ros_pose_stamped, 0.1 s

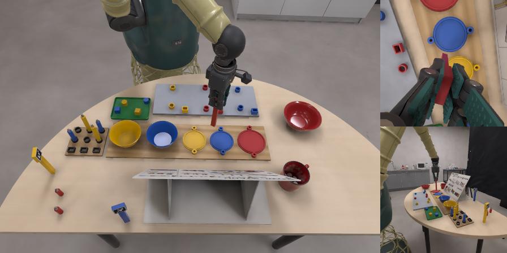R 679 -25 212, 0 0 -100, 61 -79 0, 11. Camera 1148 -331 827, -53 24 -81, 36 93 4
pose: {position: {x: 0.6785, y: -0.0253, z: 0.2124}, orientation: {x: -0.946, y: -0.324, z: -0.002, w: 0.001}}
gripper: {position: 0.0110}

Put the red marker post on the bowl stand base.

pose: {position: {x: 0.6527, y: -0.0041, z: 0.2072}, orientation: {x: -0.919, y: -0.393, z: -0.002, w: 0.001}}
gripper: {position: 0.0000}
